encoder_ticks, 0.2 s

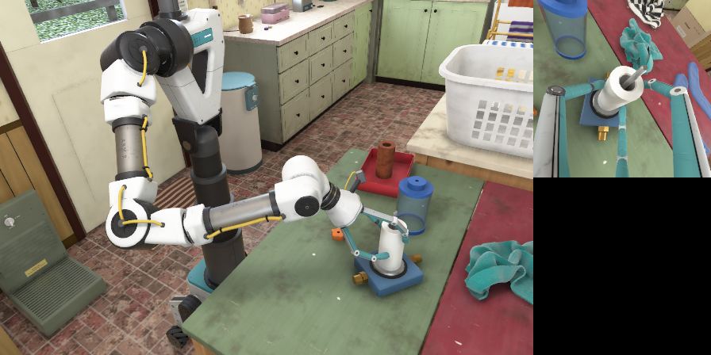R joints 29 38 -34 101 -134 57 -89, 638 -83 120, 61 39 -69, 55 -83 2, 57, tips 0 -41 199, 30 14 199, -26 16 198. Torso joints 439. Camera 785 -776 771, -48 68 -56, 84 54 -7
2378,2483,1660,3200,519,2696,1034,57,0,-41,199,30,14,199,-26,16,198,439

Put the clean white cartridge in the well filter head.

2382,2481,1656,3196,514,2705,1035,42,0,-23,196,22,4,196,-20,7,196,438
